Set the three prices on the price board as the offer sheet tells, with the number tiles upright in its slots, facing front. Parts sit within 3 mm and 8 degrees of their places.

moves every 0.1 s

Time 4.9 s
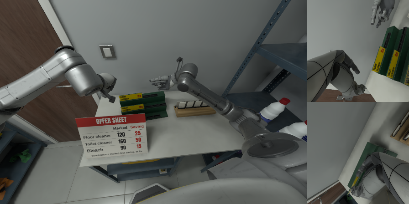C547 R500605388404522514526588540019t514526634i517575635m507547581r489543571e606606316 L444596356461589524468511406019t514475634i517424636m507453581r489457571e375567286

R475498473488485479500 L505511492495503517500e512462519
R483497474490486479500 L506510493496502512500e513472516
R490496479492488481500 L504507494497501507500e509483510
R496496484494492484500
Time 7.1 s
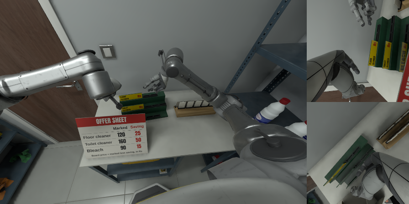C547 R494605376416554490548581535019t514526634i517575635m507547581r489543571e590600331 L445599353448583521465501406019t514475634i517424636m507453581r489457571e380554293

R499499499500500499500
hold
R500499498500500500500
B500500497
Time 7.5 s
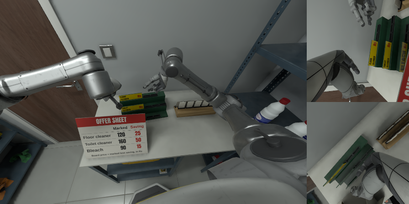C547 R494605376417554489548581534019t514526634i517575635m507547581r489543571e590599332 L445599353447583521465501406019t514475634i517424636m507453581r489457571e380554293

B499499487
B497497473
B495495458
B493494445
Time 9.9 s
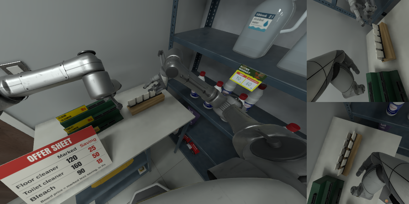C547 R494606376417554489548581534019t514526634i517575635m507547581r489543571e590600332 L445600353448583521465501406019t514475634i517424636m507453581r489457571e380554293

R500521499e498522501 L500521498e500523500
R500522499e498522501 L499522499e500523500
R500518499e498520502 L499519499e500521500
R500511498e498513502 L500511499e500514500
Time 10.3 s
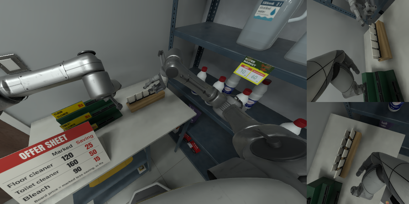C547 R494606376417554489548581534019t514526634i517575635m507547581r489543571e590600331 L445600353447583520465501406019t514475634i517424636m507453581r489457571e380554293

R499503498
hold
hold
hold
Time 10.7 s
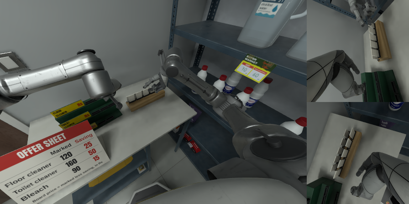C547 R494605376417554490548581534019t514526634i517575635m507547581r489543571e590599332 L445599353447583521465501406019t514475634i517424636m507453581r489457571e380554293

hold
R492502499499499499500
R481504500497498497500
R468503503495497495500
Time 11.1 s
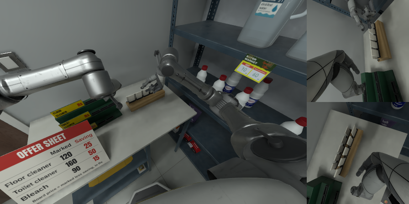C547 R488607376418556486549580533019t514526634i517575635m507547581r489543571e586599334 L445599353447583521465501406019t514475634i517424636m507453581r489457571e379554293

R458501506492495493500e458477526
R454497510490493491500e456455534
R456492516489492489500e451444534
R466491520488492488500e448445527
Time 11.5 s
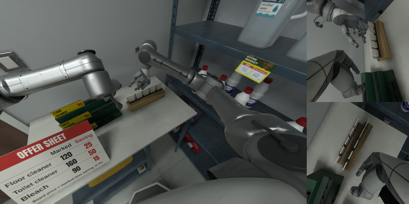C547 R470606381429563468557578526019t514526634i517575635m507547581r489543571e568583346 L445599353447583520465501406019t514475634i517424636m507453581r489457571e380554293

R477494522488492488500e450447519
R490502524488492488500e452452512
R500509526488493489500e450459506
R509517526489493490500e448468500
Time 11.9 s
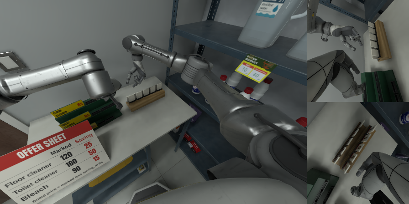C547 R468609392445565447567572518019t514526634i517575635m507547581r489543571e547563352 L445599353447583521465501406019t514475634i517424636m507453581r489457571e380554293

R515522524491493490500e442479493
R517521518494495492500
R514517511496497494500
R509509503
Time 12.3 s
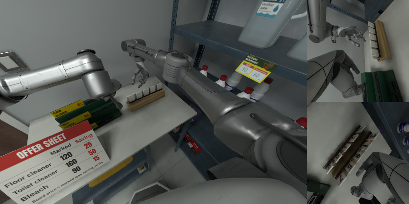C547 R474617399455563437573567516019t514526634i517575635m507547581r489543571e525557349 L445599353448583520465501406019t514475634i517424636m507453581r489457571e380554292

hold
hold
hold
R502500496
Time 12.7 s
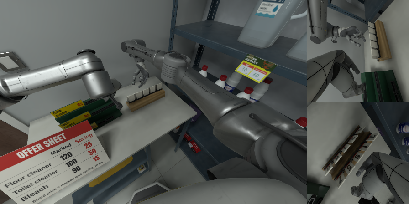C547 R474617399456565438573566517019t514526634i517575635m507547581r489543571e523557348 L445599353448583521465501406019t514475634i517424636m507453581r489457571e380554293

hold
R502499497501498501500t501504500i500497500 L503500498500502500500
R503497498503496501500t501508499i501493499m500500499r500500499 L508500496500506501500
R501496498506492503500t500502500i499499500r501500500 L515501494500512501500
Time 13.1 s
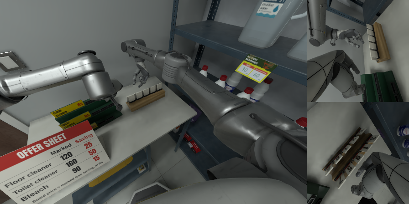C547 R474617400458566438572566522012t515531634i517571635m507547580r489543571e525557348 L448600352448582524459500409019t514475634i517424636m507453581r489457571e380554293

R498496495510486505500t500504499i500496499r500500499 L522502492500518501500
R494496491514480507500t500498500i499502500r500500501 L527503491500522501500e498496498
R493496489517476509500m500500501 L530504490500525502500e498483500
R492495490519473510500 L530504490500525502500e501474501
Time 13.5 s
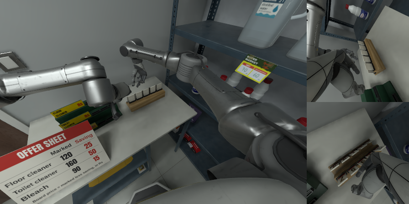C547 R472616397470576442552564556014t515530634i517572635m507547580r489543572e541559352 L459602350456581540432499427019t514475634i517424636m507453581r489457571e380550293

R492496490519473510500 L529503490500524501500e502472501
R492497491518473510500 L524503491499521501500e503471501
R493498491518473510500 L518502493499516500500e504476501
R493497492519473510500 L511500496499510500500e504482501
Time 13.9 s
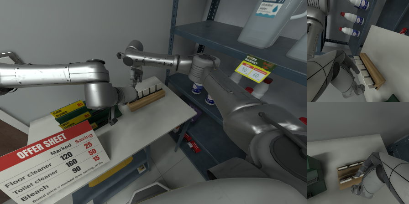C547 R469616394480587455514548586014t515529634i516572635m507547581r489543572e554561353 L469603347467580550415497448019t514475634i517424636m507453581r489457571e382539294

R493501491519473510500 L505500498500505500500e501493500
R494502491519473510500 Le499498499
R494504492518473510500 L500499499
R496507493518474510500
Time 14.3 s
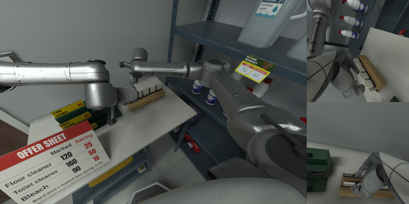C547 R466617392483595473472522593014t515529634i516572635m507547581r489543572e566565351 L470603347468580551413497450019t514475634i517424636m507453581r489457571e382536294

R498509495517476510500
R499510496514480508500
R500510497510486506500
R500508499506492504500
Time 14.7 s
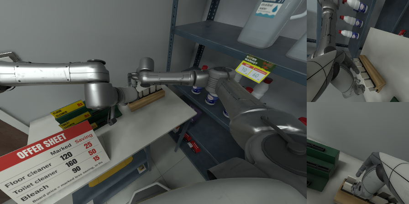C547 R465622391479597485447501585014t515529634i516572635m507547581r489543572e574572349 L470603347468580551413497450019t514475634i517424636m507453581r489457571e382536294

R500504499
hold
R500499499500500500500
R500499499
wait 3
R501499499
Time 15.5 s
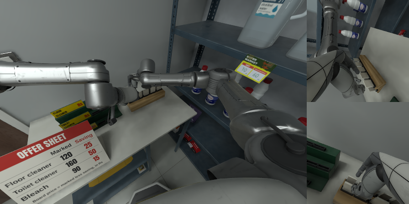C547 R465622391478597486446500584014t515529634i516572635m507547581r489543572e575573348 L470603347468580551413497450019t514475634i517424636m507453581r489457571e382536294

L501499498
hold
R500499499
L500500499
hold
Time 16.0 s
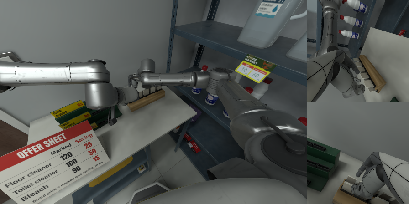C547 R465622391478597486446500584014t515529634i516572635m507547581r489543572e575573348 L470603347468580551413497450019t514475634i517424636m507453581r489457571e382536294

Re496517496
Re492536491
Re487546487
Re483547484
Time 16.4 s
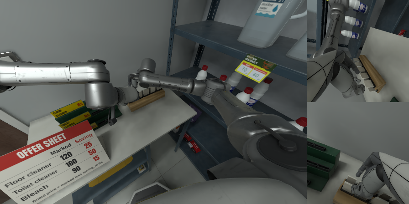C547 R465622391478597486446500584014t515529634i516572635m507547581r489543572e573585345 L470603347468580551413497450019t514475634i517424636m507453581r489457571e382536294

Re478545482
Re474543481
Re470541480
Re465538478
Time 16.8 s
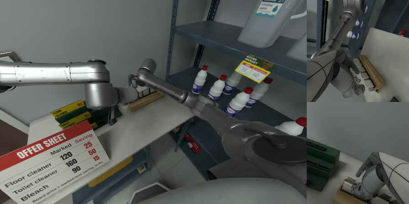C547 R466622391478596486446500584014t515529634i516572635m507547581r489543572e564604336 L470603347468580551413497450019t514475634i517424636m507453581r489457571e382536294

Re461534477
Re466524481
hold
hold
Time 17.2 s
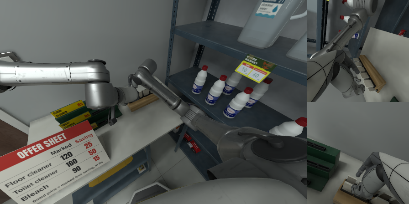C547 R466622391478597486446500584014t515529634i516572635m507547581r489543572e553615329 L470603347468580551413497450019t514475634i517424636m507453581r489457571e383536294

L501499499
hold
R500499499i500501500
R500504499t501503500i500497500
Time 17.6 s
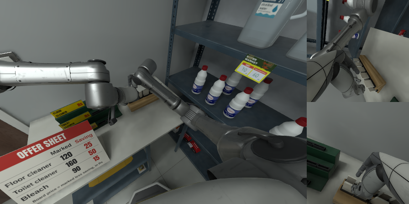C547 R465622391478597486446500584014t515529634i517572635m507547581r489543572e552614329 L470603347468580551413497450019t514475634i517424636m507453581r489457571e382536294

R500512500
R500519500
R500523499t500503500i500496500
R500521498500500500500t500502501
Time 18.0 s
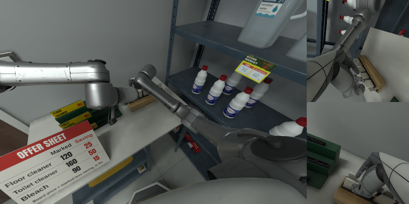C547 R465631392478597486446500584008t516533634i517568635m507547581r489543572e553617326 L470603347468580551413497450019t514475634i517424636m507453581r489457571e382536294

R500516499t500502501i500496501
R501509499t500503500i500496500
Rt501505500i501495500
R500499499t501505500i501494500
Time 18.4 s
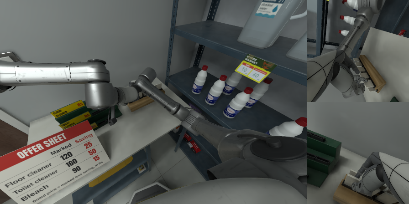C547 R465635392478597486446500584002t516537634i517563636m507547581r489543572e553619325 L470603347468580551413497450019t514475634i517424636m507453581r489457571e382536294

Rt501504500i501495500
Rt501504500i501495500
Rt501505500i501494500
Rt500503499i500496499m500500499r500500499
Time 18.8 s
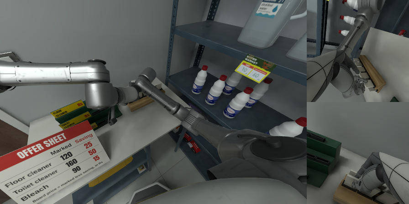C547 R465634392478597486446500584000t517540635i518559636m507547581r489543572e553619325 L470603347468580551413497450019t514475634i517424636m507453581r489457571e382536294

Rt502517493i503482492m500500497r500500497
R501498499t504531485i506469483m500500496
R501495499t505537480i507464478r500500497
R500490499t504536481m500500497r500500497
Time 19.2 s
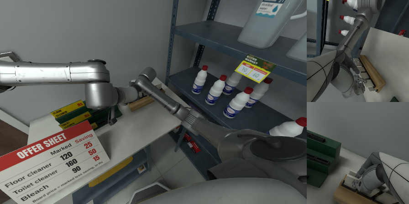C547 R465633392478597486446500584000t517542634i518557635m507547577r489544568e553619325 L470603347468580551413497450019t514475634i517424636m507453581r489457571e383536294

R500486498t504536481m500500497r500500497
R500484495501495501500t505536481m500500497r500500497
R500483490501489502500t505536481m500500497r500500497
R499482485502481504500t505536481m500500497r500501497
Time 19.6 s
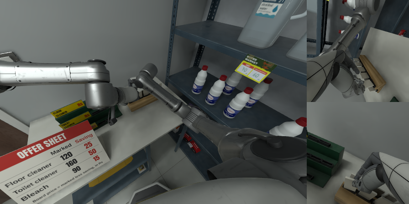C547 R465627389478596485437498578000t517542634i518557635m507548573r489544564e554617327 L470603347468580551413497450019t514475634i517424636m507453581r489457571e383536294

R498483481503474506500t505536481m500500497r500501497
R498483481503469507500t505536481m500500497r500501497
R498484481503467507500t504536481m500500497r500501498
R497485482503467507500t504536481m500501497e502486511
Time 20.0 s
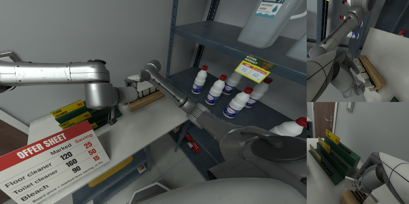C547 R464620381477595480410487542000t517542634i518557635m507548569r489545561e560612330 L470603347468580551413497450019t514475634i517424636m507453581r489457571e382536294

R497486482503467508500t504536481r500502499e497486511
R496486482503467508500t504536481e493485512
R496486482503468507500t504536481
R496487480503467507500t504536481
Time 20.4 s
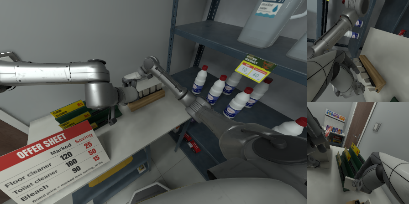C547 R462615374478594475403476495000t517542634i518557635m507549568r489547560e558606335 L470603347468580551413497450019t514475634i517424636m507453581r489457571e382536294

R495488478503467507500t504536481
R494491476503469507500t504536481
R493496474502471506500t504536481
R494500475501479504500t504536481
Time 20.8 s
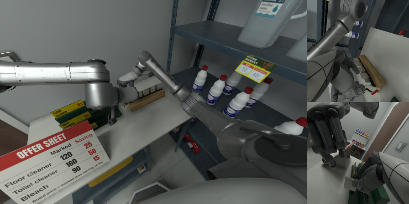C547 R460612364481594470417468454000t517542634i518557635m507549568r489547560e551601338 L470603347468580551413497450019t514475634i517424636m507453581r489457571e383536294

R495503477501490502500t504536481
R497503484t504536481
R500500492499499500500t504536481
R501499498t504536481
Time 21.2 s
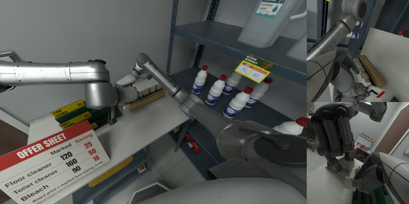C547 R459613359482593469420468450000t517542634i518557635m507549568r489547560e550603337 L470603347468580551413497450019t514475634i517424636m507453581r489457571e382536294

Rt504536481
Rt504536481 L500500499i500501500
Rt504536481 L498507499500498503500t501496501i500504500e507497505
Rt504536481 L496517501499496508500i500505500e517491512
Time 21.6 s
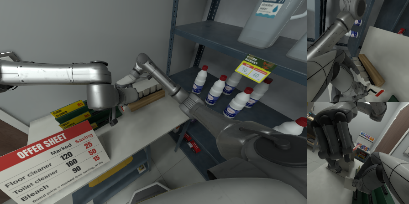C547 R459614359482593469420468450000t517542634i518557635m507549568r489547560e550603337 L469605347465579550414494449017t515473634i517426636m507453580r489457571e384536295

Rt504536481 L493525505499493514500t501496500i500505500e526495519
Rt504536481 L489530509500491518500t501494500i500505500e534499523
Rt504536481 L488527510500493514500i500505500e530496518
R500499499t504536481 L489518509500497507500t501496500i500506500e515497508
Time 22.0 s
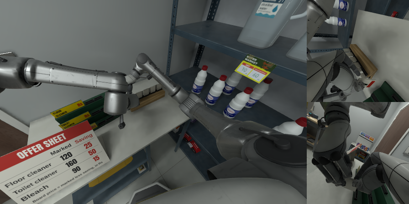C547 R459614359482593469420468450000t517542634i518557635m507549568r489547560e549603337 L463617351445570545423477441007t516467634i517433636m507453580r489457571e395533303

Rt504536481 L491509505t501495500i500506500
Rt504536481 L495503500t501495500i501506500
Rt504536481 Li501506500
Rt504536481 Lt501495500i501506500
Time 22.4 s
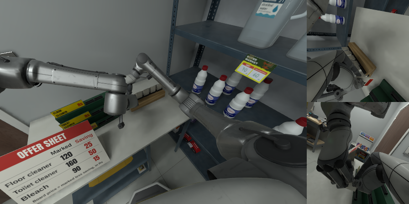C547 R459613359482593469420468450000t517542634i518557635m507549568r489547560e550603337 L462618352444570545423477441000t516462634i518440636m507453580r489457571e396533303

Rt504536481 Lt501495500i501506500
Rt504536481 Lt501495500i500502500
Rt504536481 Lt501493498i501509497m500500499
Rt504536481 Lt502483493i503520491m500500497r500500497
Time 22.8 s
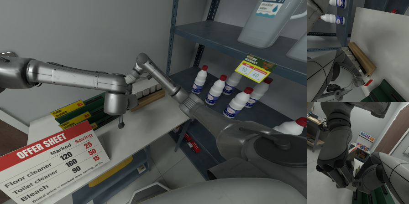C547 R459614359482593469420468450000t517542634i518557635m507549568r489547560e550603337 L462618352444570545423477441000t517459635i518442636m507453580r489457571e396533303

Rt504536481 Lt503473487i506530485m500500496
Rt504536481 Lt503471486i506530484r500500497
Rt504536481 Lt503471487m500500497r500500497
Rt504536481 Lt503471487m500500497r500500497
Rt503532484i506467481 Lt503472487m500500497r500500497
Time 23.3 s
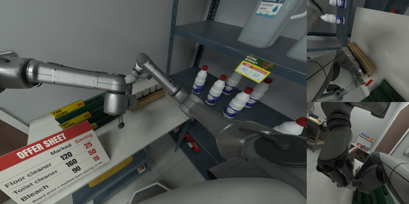C547 R459614359482593469420467450000t517542634i518557635m507549568r489547560e550603337 L462618352445570545423477441000t517459634i518443636m507453575r489456566e396533303

Rt501516494i503484493 Lt503471487i506529485m500500497r500499497
R500498499t500499500i499500500 L500498499t503471487m500500497r500499497
Ri499500500 Lt503472487m500500497r500499497
R500497499t500499500i499500500 L500498499t503471487m500500497r500499497
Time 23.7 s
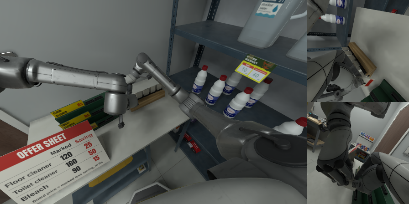C547 R459613359482593469420468450000t517540634i518559636m507549568r489547560e550603337 L462618353445570545423477441000t517459634i518443636m507453571r489455563e396533303

R501493500i500500499 L498502497t503471487m500499497
R503487502t500499499i500501499 L496509495500499500500t503471487r500499499
R505487508500504499500t499495500i499506499m500500502r500499502 L488514494502492499500t503471487m500499498r500499499
R508491515499509498500t499492500i499511500r500498505 L480515495504482497500t503471487m500499499
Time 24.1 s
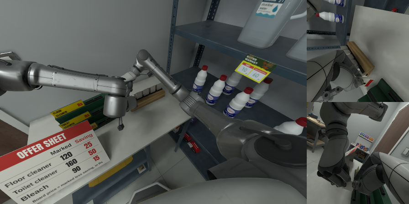C547 R460609361482593469419468452000t517538634i518560635m507549568r489547561e550601339 L459621351443570543426478437000t517459634i518443636m507452568r489454561e395536303

R511496521498517497500t499491501i499511501m500499507r500497507 L475513498505474495500t503471487
R514501526497525495500m500497506r500498507 L473510500505470495500t503471487
R515504528497530493500i499504500m500499507r500499506 L473506502506468495500t503471487
R514504526497531493500m500500506 L473504503506467495500t503471487
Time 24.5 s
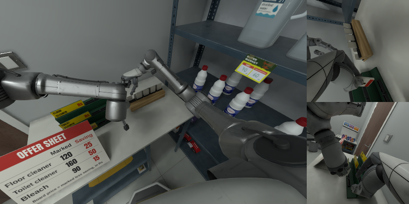C547 R465609372479594472405473482013t515530634i517571636m507546575r489544569e558602338 L447626351435573522457488411000t517459634i518443636m507451568r489454560e394544303

R513504525497532494500 L473503504506467495500t503471487
R512504524497532494500r500500501e513510492 L474503505506467495500t503471487
R512504523497532493500e508509493 L473504504506466495500t503471487e504511502
R511504523497531493500 L472504504506467495500t503471487e505503503
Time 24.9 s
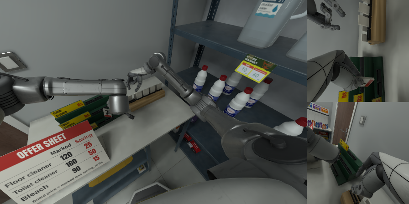C547 R471611383476594477406483529014t515529634i516572635m507547579r489544571e565605335 L436628352437578496504498400000t517459634i518443636m507451568r489454560e394550303

R511505524498531493500 L472506504506467495500t503471487e506498504
R511506524498532493500 L471509503506467494500t503471487e504502502
R511509524497530493500 L472512501506469495500t503471487e501503501
R509513523497528494500 L472514500505471496500t503471487e500508500
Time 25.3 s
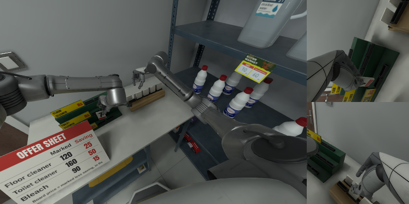C547 R476615394477596483427495568014t515529634i516572635m507547579r489544571e565607334 L424633353451584475550504414000t517459634i518443636m507451568r489454560e395550304

R506516517499522495500 L479516500504479497500t503471487e500516499
R503518508500515496500 L487518499502489498500t503471487
R501513502500508498500 L494512499501496499500t503471487
R500506499500503499500 Lt502471487
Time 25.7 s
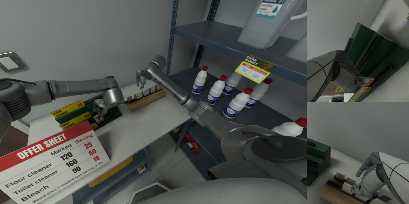C547 R478622400478596486445500584014t515529634i516572635m507547579r489544571e563610331 L418641353460586469567504426000t517459634i518443636m507451568r489454560e394556303

Lt502471487
Lt502471487
Lt502471487
L501502499501503501500t502471487
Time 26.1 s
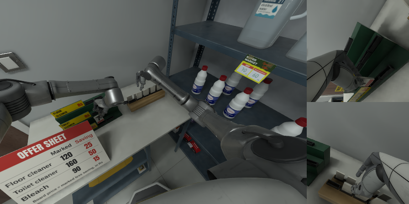C547 R478622400478597486446500584014t515529634i516572635m507547579r489544571e563610332 L418641353460586469567505426000t517459634i518443636m507451568r489454560e394556303

L503507500502507501500t502471487
L503507500502506501500t502471487
L501504499t502471487
Lt502471487
